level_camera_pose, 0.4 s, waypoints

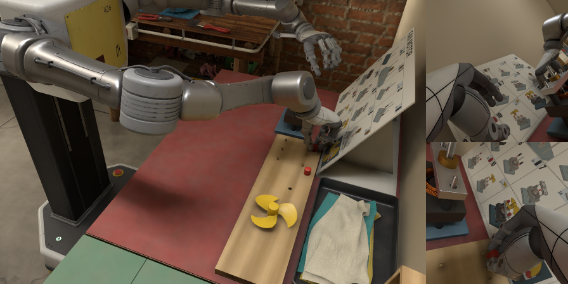R 277 639 781, 0 100 0, 93 0 38, 10, tips 16 36 134, 26 62 135, 7 64 135, -11 43 71. L 343 558 1054, 19 69 -70, -33 72 61, 39, tips 14 -23 134, 25 -79 136, 7 -79 135, -11 -80 132. Base. Camera 677, 0 63 78, 100 -1 0
R569660445500600500593500538010t500500500i500500500m500500500r500500500 L586639513519569430467572561039t500500500i500500500m500500500r500500500 B500500500

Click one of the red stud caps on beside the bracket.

R569660445500600500593500538000t501510498i499496499m500497499r500500495
